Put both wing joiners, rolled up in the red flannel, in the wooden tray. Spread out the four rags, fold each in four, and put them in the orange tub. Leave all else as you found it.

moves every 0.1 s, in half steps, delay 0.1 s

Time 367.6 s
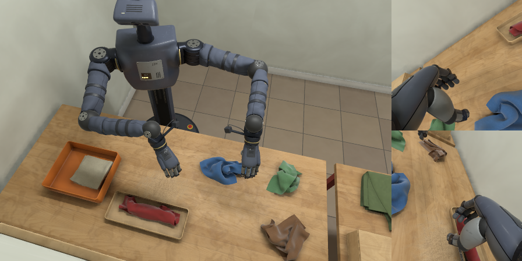C558 R471754358500600500558500419032t515523624i521570625m504570625r488571622l473573609e380721400 L550754358500600500508500600060t515490624i521416626m504416626r488415622l473413609e569707460

hold
hold
hold
hold
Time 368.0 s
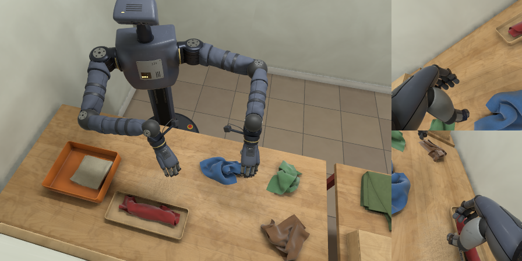C558 R471754358500600500558500418032t515523624i521570625m504570625r488571622l473573609e380721400 L549754357500600500508500600060t515490624i521416626m504416626r488415622l473413609e569707460

hold
hold
L498506498500508500500t500494500i500504500m500505500r500505500l500505500 B500500500
L496510500500516500500
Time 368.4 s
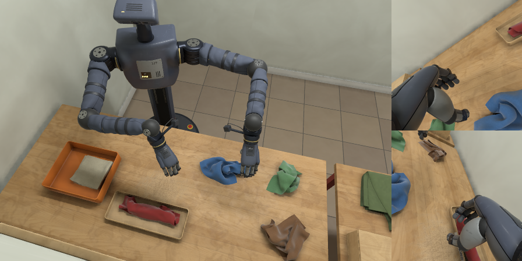C558 R470754359500600500558500418032t515523624i521570625m504570625r488571622l473573609e380721401 L549754358500600500508500600060t515490624i521416626m504416626r488415622l473413609e569707459

L496514502500524500500m500505500r500505500
L494518503500528500500t500496500i500505500m500504500r500504500l500504500
L492522501500532500500i500502499m500502499
L492522499500534500500i500503500m500502500l500502500
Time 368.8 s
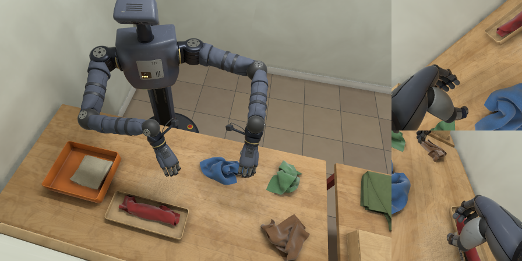C558 R471754359500600500558500418032t515523624i521570625m504570625r488571622l473573609e380721401 L548757358500600500524500597048t515484624i521421626m504422626r488421622l473419609e569709459

L492520501500534502500t500496500i500503500m500502500l500501500
L494522503500534502500t500501500i500500501m499500500
L494522501500534500500t500501500i500501500m500500499
L492522501500534500500m500499500
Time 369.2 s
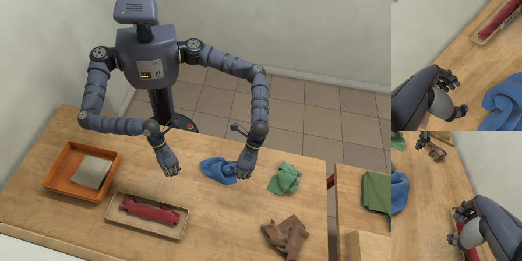C558 R471754359500600500558500418032t515523624i521570625m504570625r488571622l473573609e380721401 L546762358500600500548500588042t515481625i521424626m504424625r488423622l472421609e568713456

L492522501500534500500i500500499
L492522501500534500500
L492524501500534500500e484508477
L492524501500534500500m500501500
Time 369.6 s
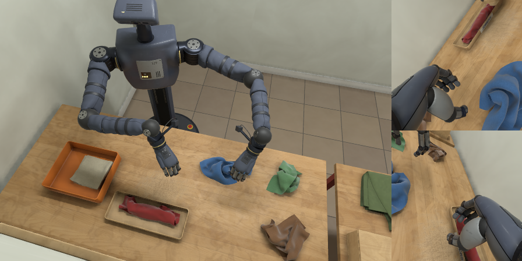C558 R471754359500600500558500418032t515523624i521570625m504570625r488571622l473573609e380721401 L545767358500600500569500573045t515483625i521424625m504423625r488423622l472421609e565716452

L492530501500532500500
L490536501500532500500
L490538501500534500500
L490536501500534500500
